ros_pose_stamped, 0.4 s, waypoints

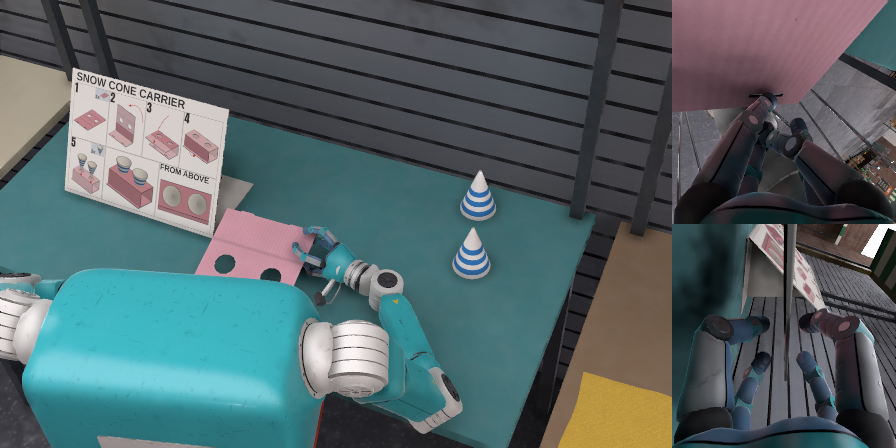R 514 -90 75, 48 87 7, 40 -29 87, 39, tips 0 -26 123, 27 0 123, 0 27 123, -27 0 123. L 207 21 13, -16 -53 -83, 77 -60 23, 0, tips 0 -21 112, 18 0 130, 0 -24 130, -18 0 131. Base. Camera -785 -452 1536, 67 15 -72, 15 -99 -7
right_pose: {position: {x: 0.5139, y: -0.0905, z: 0.0746}, orientation: {x: -0.332, y: -0.598, z: -0.730, w: 0.001}}
right_gripper: {position: 0.0391}
right_thumb: {thumb_x: 0.0000, thumb_y: -0.0259, thumb_z: 0.1228}
right_index: {index_x: 0.0266, index_y: 0.0000, index_z: 0.1229}
right_middle: {middle_x: 0.0000, middle_y: 0.0266, middle_z: 0.1229}
right_ring: {ring_x: -0.0271, ring_y: 0.0000, ring_z: 0.1228}
left_pose: {position: {x: 0.2068, y: 0.0213, z: 0.0130}, orientation: {x: 0.872, y: 0.393, z: -0.191, w: 0.220}}
left_gripper: {position: 0.0000}
left_thumb: {thumb_x: 0.0000, thumb_y: -0.0206, thumb_z: 0.1120}
left_index: {index_x: 0.0180, index_y: 0.0000, index_z: 0.1305}
left_middle: {middle_x: 0.0000, middle_y: -0.0236, middle_z: 0.1300}
left_ring: {ring_x: -0.0181, ring_y: 0.0000, ring_z: 0.1309}
base: {forward: 0.0000, left: 0.0000, turn_left: 0.000}

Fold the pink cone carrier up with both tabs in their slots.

right_pose: {position: {x: 0.5139, y: -0.0903, z: 0.0748}, orientation: {x: -0.331, y: -0.597, z: -0.730, w: 0.002}}
right_gripper: {position: 0.0270}
right_thumb: {thumb_x: 0.0000, thumb_y: -0.0194, thumb_z: 0.1228}
right_index: {index_x: 0.0203, index_y: 0.0000, index_z: 0.1229}
right_middle: {middle_x: 0.0000, middle_y: 0.0203, middle_z: 0.1229}
right_ring: {ring_x: -0.0209, ring_y: 0.0000, ring_z: 0.1228}
left_pose: {position: {x: 0.2066, y: 0.0211, z: 0.0125}, orientation: {x: 0.872, y: 0.393, z: -0.191, w: 0.220}}
left_thumb: {thumb_x: 0.0000, thumb_y: -0.0225, thumb_z: 0.1101}
left_index: {index_x: 0.0191, index_y: 0.0000, index_z: 0.1306}
left_middle: {middle_x: 0.0000, middle_y: -0.0202, middle_z: 0.1296}
left_ring: {ring_x: -0.0181, ring_y: 0.0000, ring_z: 0.1305}
